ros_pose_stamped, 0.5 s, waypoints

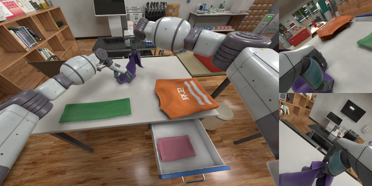R 990 -38 990, 17 3 -98, 97 16 18, 1, tips 21 46 154, 29 68 155, 5 67 155. L 827 64 827, -2 -12 -99, 7 99 -12, 52, tips 21 -21 153, 30 -94 154, 6 -94 155. Base. Head -6 49. Camera 225 -8 1349, 66 -6 -75, -10 -100 0
right_pose: {position: {x: 0.9905, y: -0.0375, z: 0.9903}, orientation: {x: 0.643, y: 0.761, z: 0.067, w: 0.056}}
right_gripper: {position: 0.0012}
right_thumb: {thumb_x: 0.0213, thumb_y: 0.0462, thumb_z: 0.1541}
right_index: {index_x: 0.0291, index_y: 0.0683, index_z: 0.1549}
right_middle: {middle_x: 0.0053, middle_y: 0.0673, middle_z: 0.1554}
left_pose: {position: {x: 0.8271, y: 0.0637, z: 0.8266}, orientation: {x: -0.035, y: -0.998, z: 0.059, w: 0.006}}
left_gripper: {position: 0.0522}
left_thumb: {thumb_x: 0.0212, thumb_y: -0.0215, thumb_z: 0.1534}
left_index: {index_x: 0.0296, index_y: -0.0940, index_z: 0.1545}
left_middle: {middle_x: 0.0063, middle_y: -0.0942, middle_z: 0.1545}
base: {forward: 0.0000, left: 0.0000, turn_left: 0.000}
head: {pan: -0.098, tilt: 0.851}

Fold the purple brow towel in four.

right_pose: {position: {x: 0.9910, y: -0.0374, z: 0.9901}, orientation: {x: 0.640, y: 0.764, z: 0.067, w: 0.055}}
right_gripper: {position: 0.0000}
right_thumb: {thumb_x: 0.0249, thumb_y: 0.0774, thumb_z: 0.1415}
right_index: {index_x: 0.0288, index_y: 0.0503, index_z: 0.1473}
right_middle: {middle_x: 0.0065, middle_y: 0.0555, middle_z: 0.1496}
left_pose: {position: {x: 0.8253, y: 0.0624, z: 0.8193}, orientation: {x: -0.049, y: -0.999, z: 0.015, w: 0.008}}
left_gripper: {position: 0.0538}
left_thumb: {thumb_x: 0.0232, thumb_y: -0.0210, thumb_z: 0.1536}
left_index: {index_x: 0.0298, index_y: -0.0948, index_z: 0.1547}
base: {forward: -0.0005, left: 0.0000, turn_left: 0.000}
head: {pan: -0.105, tilt: 0.863}
